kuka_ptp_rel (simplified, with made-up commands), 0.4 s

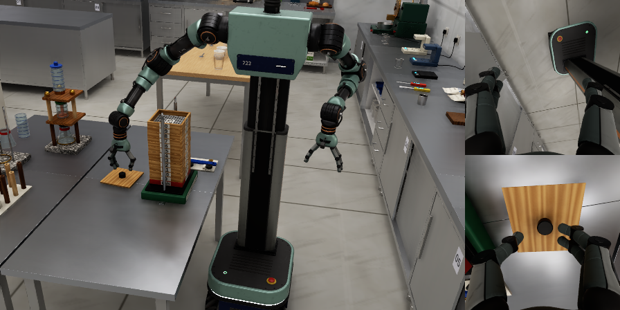R joints -32 52 62 72 -45 62, 158 -628 71, 0 0 -100, -6 -100 0, 55, tips 0 -40 146, 12 32 147, -12 32 147. L joints -59 23 137 12 -77 92, 123 281 207, 0 0 -100, -27 -96 0, 126, tips 0 75 145, 12 -74 147, -12 -74 147. Torso joints 891. Base. Camera 1856 206 1085, -88 -16 -45, -20 98 4

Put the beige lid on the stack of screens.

R: PTP_REL {A1 0.16, A2 -0.05, A3 -0.28, A4 0.11, A5 -0.02, A6 -0.29}
R: GRIP(43.2)
R: SET_thumb({thumb_x 0.0, thumb_y 5.7, thumb_z -1.4})
R: SET_index({index_x 0.0, index_y -4.9, index_z -0.9})
R: SET_middle({middle_x 0.0, middle_y -4.7, middle_z -0.9})
